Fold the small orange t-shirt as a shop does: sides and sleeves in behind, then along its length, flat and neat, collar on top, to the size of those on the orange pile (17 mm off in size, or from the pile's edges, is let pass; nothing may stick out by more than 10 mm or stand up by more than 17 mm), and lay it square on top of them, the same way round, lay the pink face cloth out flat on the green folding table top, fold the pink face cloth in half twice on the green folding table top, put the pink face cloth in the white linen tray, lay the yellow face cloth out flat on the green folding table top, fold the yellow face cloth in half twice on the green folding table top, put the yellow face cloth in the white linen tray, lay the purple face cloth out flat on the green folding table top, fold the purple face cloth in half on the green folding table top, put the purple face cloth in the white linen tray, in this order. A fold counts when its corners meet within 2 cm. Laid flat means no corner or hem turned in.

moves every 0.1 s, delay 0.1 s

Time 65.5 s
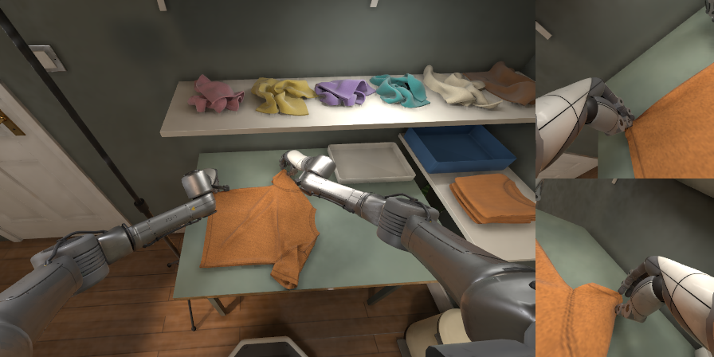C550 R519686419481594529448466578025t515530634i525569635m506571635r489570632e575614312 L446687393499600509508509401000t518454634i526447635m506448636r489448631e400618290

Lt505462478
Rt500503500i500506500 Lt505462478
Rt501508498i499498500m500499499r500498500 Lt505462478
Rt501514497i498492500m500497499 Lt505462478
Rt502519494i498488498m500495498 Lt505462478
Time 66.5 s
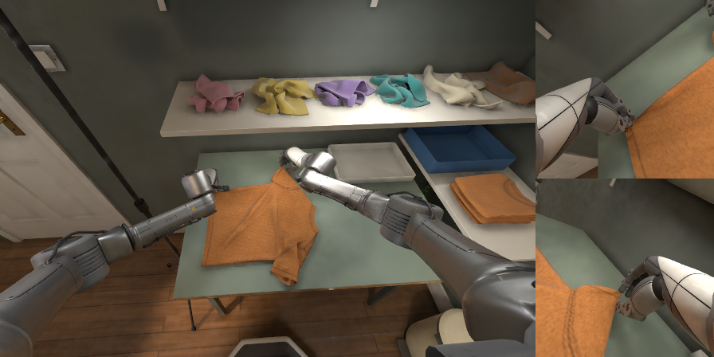C550 R519682420481594529448465578020t516534634i524570635m506570635r489571632e577612312 L446687393499600509508509401000t518454634i526447635m506448636r489448631e400618290

R502489491498502499500 Lt505462478
R503490487498503499500 Lt505462478
R505492483498504499500 Lt505462478
R507493479497505498500 Lt505462478
R508495474497506498500i500499500e515510484 Lt505462478
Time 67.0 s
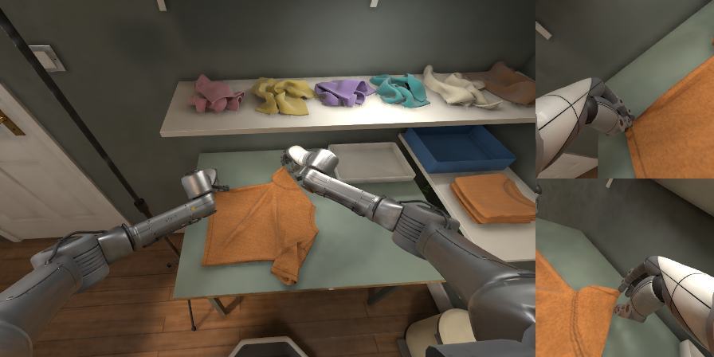C550 R521677414484595526452469582024t515531634i525571636m506571635r489571632e584615308 L446687393499600508508509401000t518454634i526447635m506448636r489448631e400618290

R509496472497507498500 Lt505462478
R507498480497505499500 Lt505462478
Lt505462478
R500500498 Lt505462478
Lt505462478
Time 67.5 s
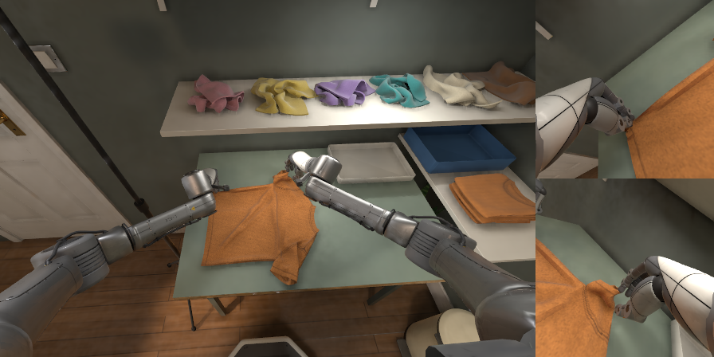C550 R524676405488597523459474587023t515531634i525570636m506571635r489571632e590619300 L446687393499600509508509401000t518454634i526447635m506448636r489448631e400618291

R500499498t500501500i499498500r500498500 Lt505462478
R502499493499501499500t501505500i499494500m500496500r500494500 Lt505462478
R505499486498502499500i500494500 Lt505462478
R509499478497503498500t501505500i500494499m500496500r500494500 Lt505462478
R510499473497504498500t501504500i500494499m500496500r500494500 Lt505462478
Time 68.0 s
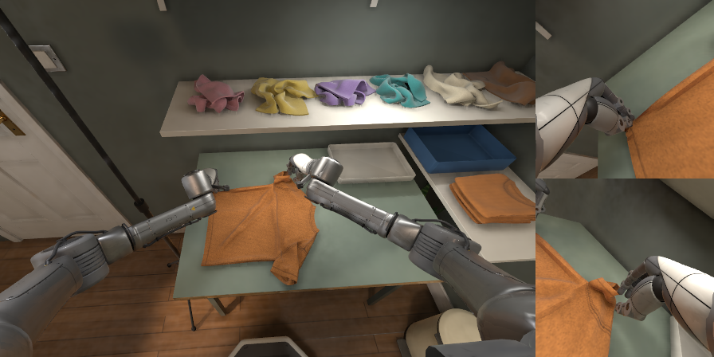C550 R525676401490597521460476589015t516535634i525565636m506567635r489566632e592620298 L446687393499600509508509401000t518454634i526447635m506448636r489448631e400618291

R511501471496505498500t501504500i500494500m500496500r500494500 Lt505462478
R511501471495505498500t501504500m500495500r500494499 Lt505462478
R509501471495505499500t501504500i500495500m500495500r500494499 Lt505462478
R509502472496506499500t501504500i500494499m500495500r500494500e510504487 Lt505462478
R509503473496506498500t501504500i500494499m500495500r500495500e508504487 Lt505462478
